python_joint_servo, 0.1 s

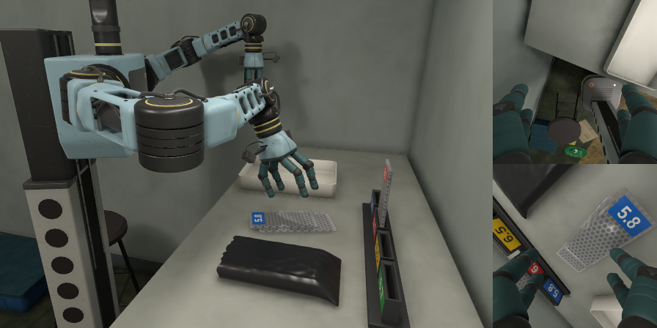R joints 85 56 -85 123 65 -92 -62, 475 -214 99, 36 -15 -92, -55 77 -34, 87, tips 19 -52 131, 19 52 131, -19 52 131, -19 -52 131. L joints 116 63 -93 102 -74 107 -49, 443 300 245, 0 0 -100, 0 -100 0, 112, tips 19 66 131, 19 -66 131, -19 -66 131, -19 66 131. Torso joints 641. Base. Camera 312 -908 412, 8 94 -34, 100 -9 0
right.servo_j([1.475, 0.978, -1.487, 2.140, 1.128, -1.597, -1.077])
right.gripper.move(0.087)
right.move_thumb(0.019, -0.052, 0.131)
right.move_index(0.019, 0.052, 0.131)
right.move_middle(-0.019, 0.052, 0.131)
right.move_ring(-0.019, -0.052, 0.131)
left.servo_j([2.021, 1.108, -1.630, 1.787, -1.295, 1.861, -0.856])
left.gripper.move(0.112)
left.move_thumb(0.019, 0.066, 0.131)
left.move_index(0.019, -0.066, 0.131)
left.move_middle(-0.019, -0.066, 0.131)
left.move_ring(-0.019, 0.066, 0.131)
torso.move(0.641)
base.move(0.000, 0.000, 0.000)

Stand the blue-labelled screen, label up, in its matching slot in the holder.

right.servo_j([1.437, 0.971, -1.432, 2.098, 1.270, -1.620, -0.857])
